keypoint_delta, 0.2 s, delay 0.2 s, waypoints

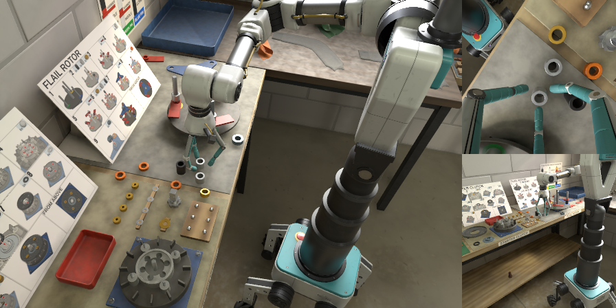R -50 802 713, 0 100 0, -100 0 7, 43, tips 0 -28 199, 24 15 200, -24 14 199. Base. Camera 1624, 4 73 68, 100 -5 0

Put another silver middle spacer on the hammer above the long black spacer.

R501500500492501499504500500t500504500i497498500m503498500 B501500500
